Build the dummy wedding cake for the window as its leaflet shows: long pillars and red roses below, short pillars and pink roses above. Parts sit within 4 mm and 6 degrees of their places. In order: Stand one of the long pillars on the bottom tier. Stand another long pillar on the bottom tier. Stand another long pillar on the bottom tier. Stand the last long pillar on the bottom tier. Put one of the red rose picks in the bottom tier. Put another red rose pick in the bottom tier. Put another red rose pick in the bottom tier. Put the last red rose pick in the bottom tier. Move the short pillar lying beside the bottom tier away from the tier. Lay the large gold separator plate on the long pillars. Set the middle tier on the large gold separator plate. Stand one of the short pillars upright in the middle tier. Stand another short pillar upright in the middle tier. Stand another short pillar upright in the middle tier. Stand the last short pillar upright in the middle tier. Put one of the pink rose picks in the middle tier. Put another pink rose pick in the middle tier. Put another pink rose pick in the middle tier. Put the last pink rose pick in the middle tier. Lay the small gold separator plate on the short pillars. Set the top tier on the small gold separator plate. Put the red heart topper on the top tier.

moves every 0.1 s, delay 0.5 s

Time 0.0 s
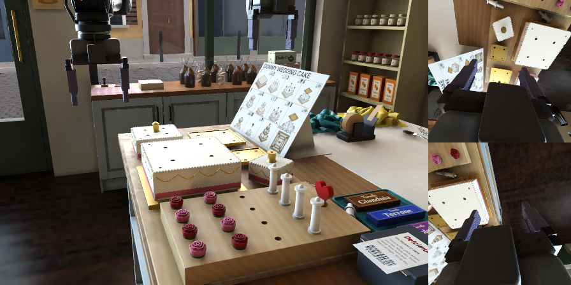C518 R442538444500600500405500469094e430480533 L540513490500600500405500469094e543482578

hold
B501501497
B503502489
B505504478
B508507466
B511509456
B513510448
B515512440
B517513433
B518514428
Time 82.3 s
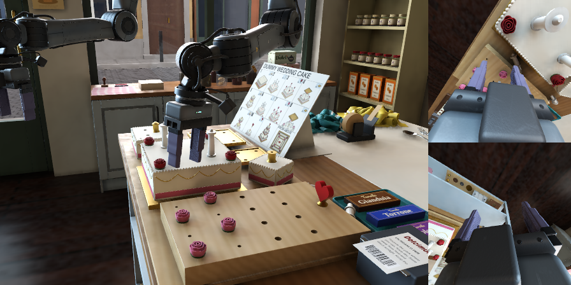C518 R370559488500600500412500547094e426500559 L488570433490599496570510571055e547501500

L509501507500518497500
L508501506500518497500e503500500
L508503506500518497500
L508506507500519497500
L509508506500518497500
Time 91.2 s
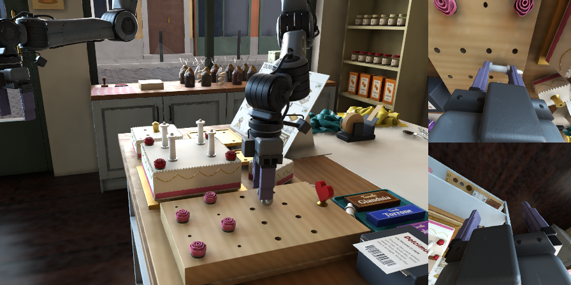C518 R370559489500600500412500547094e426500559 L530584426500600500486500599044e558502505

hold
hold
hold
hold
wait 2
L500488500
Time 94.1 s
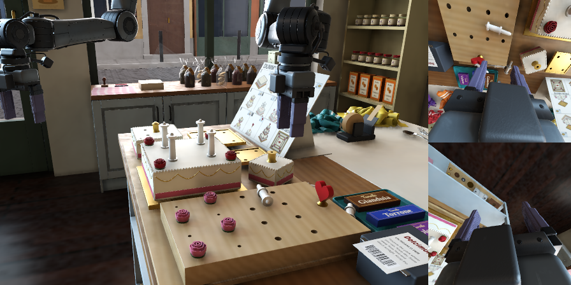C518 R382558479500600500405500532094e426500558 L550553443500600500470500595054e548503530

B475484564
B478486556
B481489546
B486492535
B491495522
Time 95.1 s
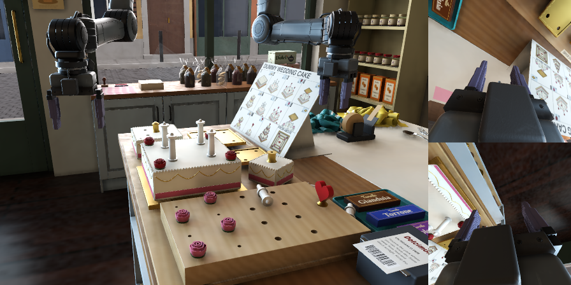C518 R422559464500600500401500489094e428500554 L589553504500600500433500574054e550503581

R507502509500499500460 L491502503500497500486
R515504519500499500460 L480505507500493500500
R522507531500498500460 L469509512500489500500
R527508538500497500500 L462510514500486500500
R529508540500497500460 L459510515500485500500
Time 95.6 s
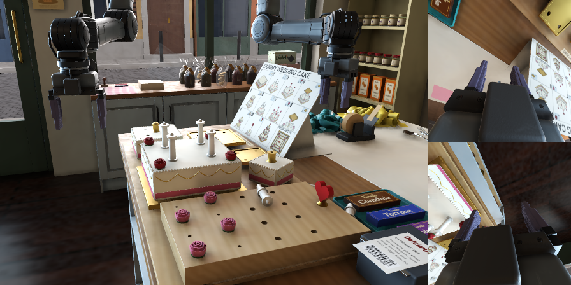C518 R422559464500600500401500489094e428500554 L589553504500600500433500574054e550503581

R529508540500497500468 L459511515500484500500
R529509539501497500500 L460511516500484500500
R530509540501497500500 L461511518500485501500
R530508540500497500500 L463511520500485501500
R529508540500498499500 L465511523500484500500
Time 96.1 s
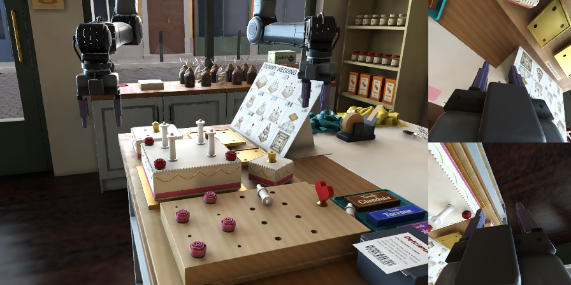C518 R434562481500600500401500485057e430504571 L572558510500600500418500557040e547504594

R529509539500498499500 L468510526499484500500
R530509539500497500500 L470511528500485501500
R529508540500497500500 L472511530500485501500
R529508539500497500500 L473511532500484500500
R530509540501497499500 L476511536500484500500
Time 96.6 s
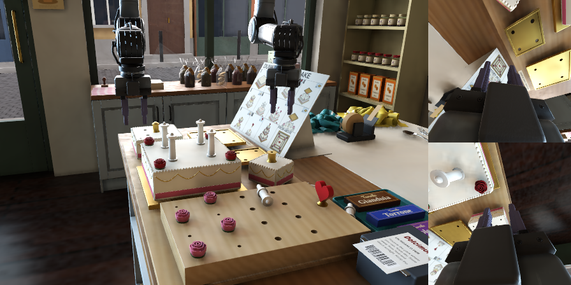C518 R451566503500600500402500480040e428504590 L551564521500600500405500530040e550504609

R530508540501497499500 L478511538500485500500
R529508540500497500500 L479511539500485501500
R529510539500497500500 L480512538500485501500
R528513538500497500500 L481516537500485500500
R526516535 L484519533500487500500
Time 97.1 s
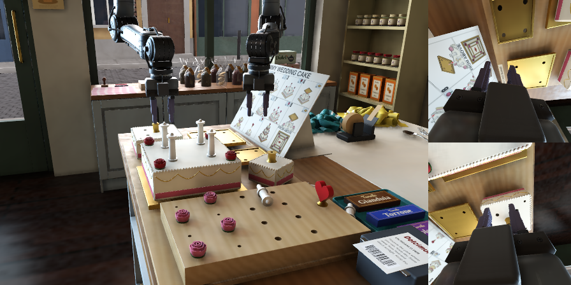C518 R467571525500600500403500474040e419502600 L536570538500600500400500500040e561500623

R518518524500499499500 L489519521500491500500
R510517513 L494516511
R504510505 L497509503500499501500
R502503501501499500500
R500500500 L500500500500500500500
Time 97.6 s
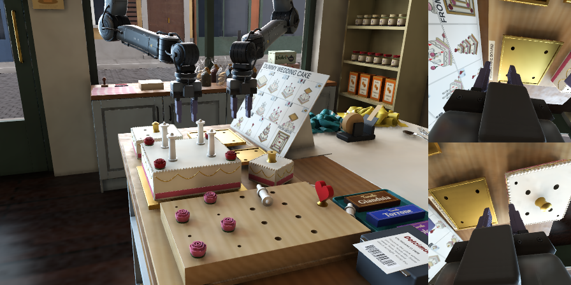C518 R483578546499600500405499470040e411501597 L525578559501600500404500472040e575495629

R500500499500500500500
R500500500
hold
hold
hold
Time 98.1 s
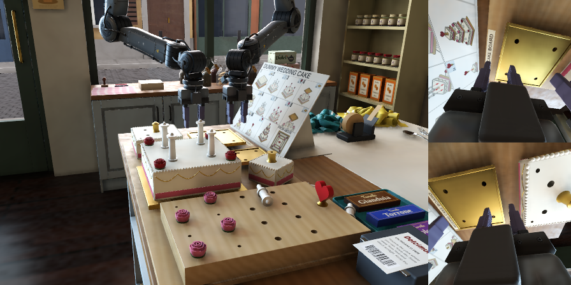C518 R486582549500600500405500468040e413502596 L524582562500600500405500468040e575495629

R499512499500500500484 L499512499500500500484
R499523498 L498524498
R499523499 L499524498
R500518499 L500518499
R500513500 L500513500
R500509500 L500509500
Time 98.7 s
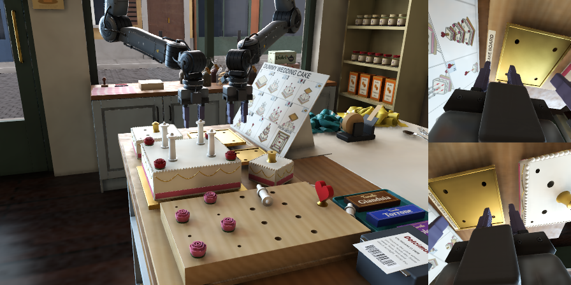C518 R486584549500600500405500469040e414502596 L524584562500600500405500469040e574495628

L500504500
hold
hold
hold
R500500500500500500476 L500500500500500500476
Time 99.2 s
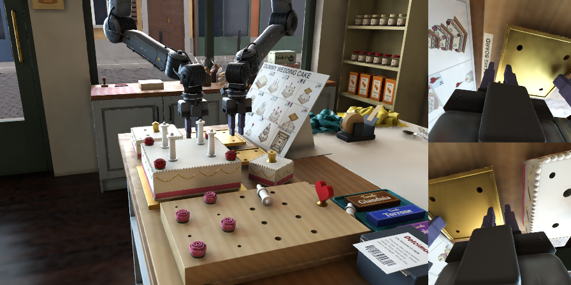C518 R485594549500600500405500469024e417503596 L523594561500600500405500469024e571497626

hold
hold
hold
hold
hold
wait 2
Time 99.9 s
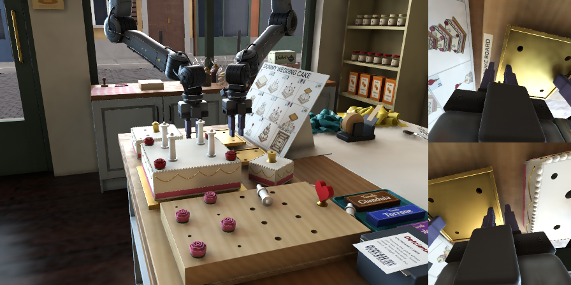C518 R485594549500600500405500469013e418503596 L523594561500600500405500469024e571497626

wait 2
R500495500 L500495500
R500489500 L500489500
R500479500 L500479500
R500470500 L500470500
R500463500 L500463500
R500461500 L500461499
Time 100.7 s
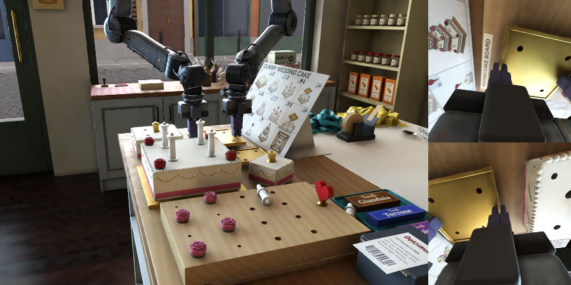C518 R485594549500600500405500469006e417503596 L523594561500600500405500469006e571497626

R499461496 L499460496
R498461491 L498461491
R496465482 L496465482
R494470475 L495470475
R493478468 L493478468
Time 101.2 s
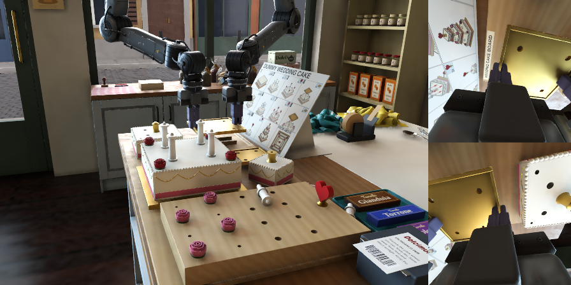C518 R485578549500600500405500469006e411501596 L523579561500600500405500469006e577494629

R492485464 L492485464
R491490461 L492490461
R491492460 L492493460
R491494460 L492494460
R491494460 L492493461
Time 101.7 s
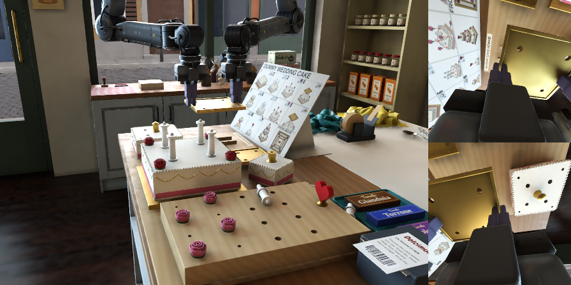C518 R483559540500600500405500469006e412502594 L521559552500600500405500469006e574497623

R491494461 L492493461
R491494460 L492494460
R491494460 L492494460
R491494460 L492494460
R491494460 L492494460
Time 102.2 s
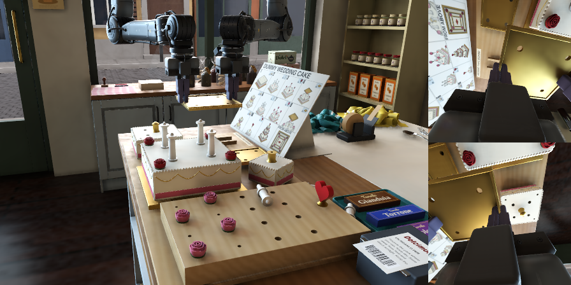C518 R478555518500600501405500468006e424504588 L516555531500600500405500469006e561504607

R491494460 L492494460
R491494460 L492494460
R491495461 L492495461
R491497460 L492497460
R491501462 L492501462
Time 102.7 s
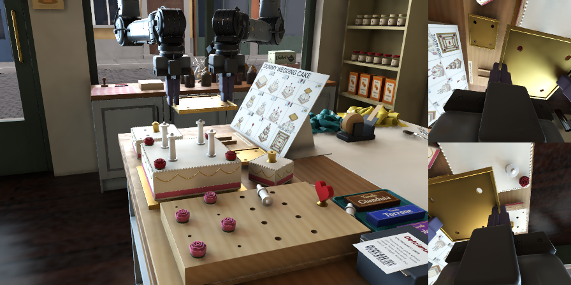C518 R473552497500600501405500468006e433504575 L511551509500600500405500469006e550504588

R493508471 L494508470
R495513482 L497514482
R498510493 L499511493
hold
hold
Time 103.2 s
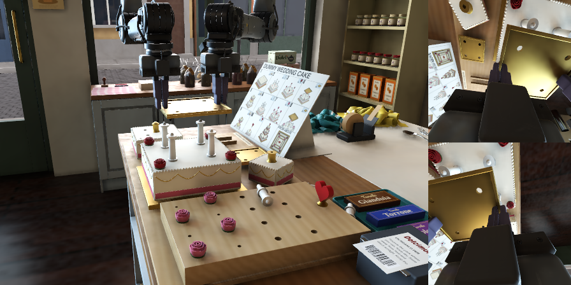C518 R469550475500600501405500468006e438500558 L506549487500600501405500469006e541499568

R500500500
hold
hold
hold
R499504500500501500500 L501504499
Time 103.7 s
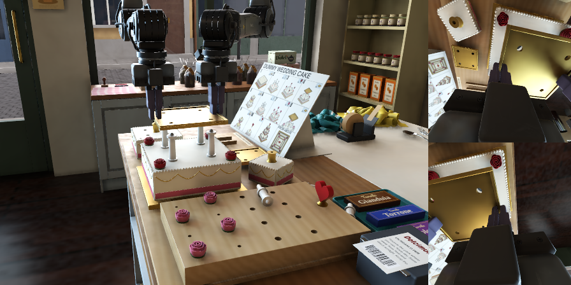C518 R467554468500600500405500469006e439499554 L505553480500600500405500469006e539497564

R499508500 L501508499500501500500
R499509500 L501509499
R499508499 L500508499
R500506499 L501506499
R500505499 L501505500
R500505500 L501505500
R499505500 L500505500
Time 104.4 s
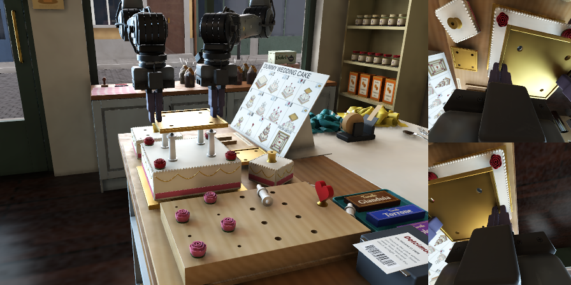C518 R467556468500600500405500470006e439499554 L505556480500600500405500470006e539497564

hold
hold
hold
R500501500500500500516 L501500500500500500516
hold
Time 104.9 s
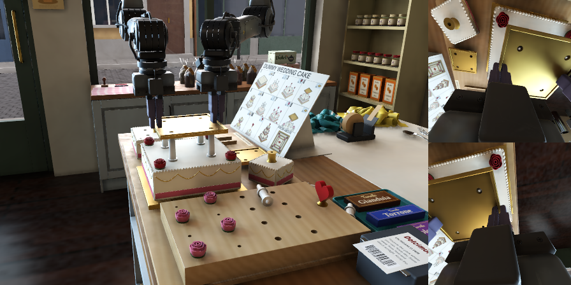C518 R467560468500600500405500470006e440499554 L505559480500600500405500469006e539497564

hold
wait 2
L500501501
hold
hold
R500490501500500500520 L500489500
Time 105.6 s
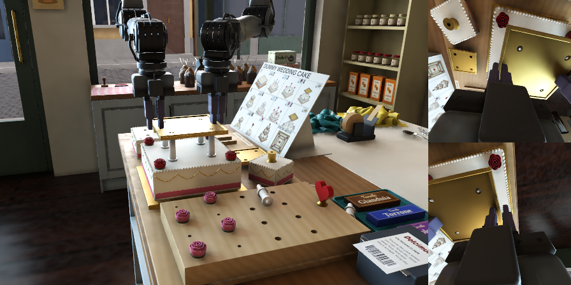C518 R466560467500600500405500470022e440499554 L505559480500600500405500469022e539497564

R499479504 L503479501
R497478518500502500500 L518476505500496500500
R494486536500504500500 L535478511500492500500
R492498549500505500500 L546483517501491500500
R491508552500506500500 L550488517501490500500
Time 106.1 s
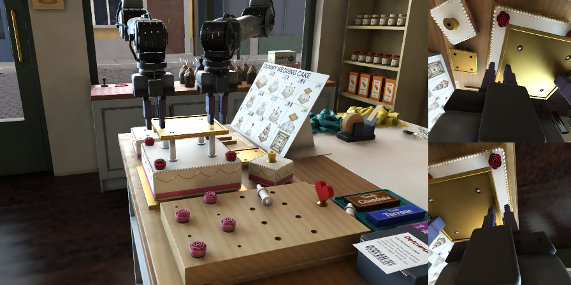C518 R467559468500600500405500469022e439499554 L505559480500600500405500469022e539497564

R490512552501506500500 L551490515500489500500
R491513553501506500500 L551490515500489499500
R491514553500506500500 L551491516500490499500
R490514552500505500500 L550491516500490500500e509504518
R490514552500505500500 L551490516501489500500e507503515
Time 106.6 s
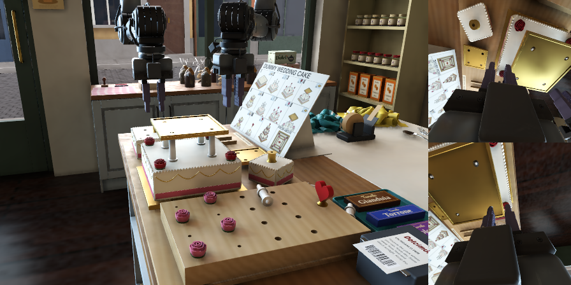C518 R464552484500600499403500475040e433504572 L521547485499600500409499459022e547501573

R490514551500506501500 L550491515501489500500
R491517550501505500500 L550494515500490499500
R492520547501505500500 L548498514500490499500
R495521534500504500500 L536506511500492500500
R496520517 L521513506500496500500
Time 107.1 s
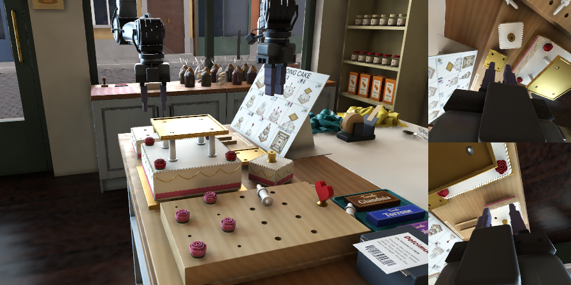C518 R459559513501600499401500486042e421503599 L549542493499600499419499441022e554504583

R498513506 L509510502
R500504502 L503503500500499499500
hold
L499500500
hold
